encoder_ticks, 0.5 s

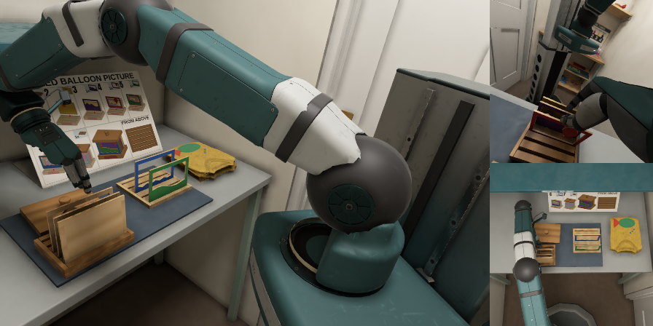R joints 43 63 57 106 -156, 402 -355 161, -32 -5 -95, -46 88 11, 3, tips 15 33 124, 16 60 126, 7 43 70. Torso joints 686. Base. Camera 305 258 534, -33 -83 -44, -94 30 15
2536,2767,2700,3253,277,3,15,33,124,16,60,126,7,43,70,686,0,0,2048

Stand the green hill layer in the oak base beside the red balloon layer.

2586,2602,2929,2986,567,3,15,33,124,15,60,126,7,43,74,686,0,0,2048
